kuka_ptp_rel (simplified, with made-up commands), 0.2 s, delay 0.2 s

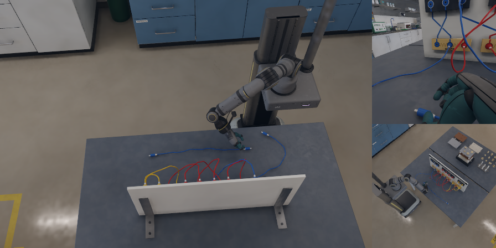R joints 39 57 -31 84 77 90 -81, 392 -261 45, -1 73 -68, 100 0 -1, 14, tips 14 21 91, 14 58 92, 5 37 63. Torso joints 572. Base. Camera 1235 -551 1574, -54 0 -84, 6 100 -3

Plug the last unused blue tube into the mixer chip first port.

PTP_REL {A1 -0.07, A2 -0.03, A3 -0.02, A4 0.22, A5 0.03, A6 -0.05, A7 -0.15}
GRIP(13.9)
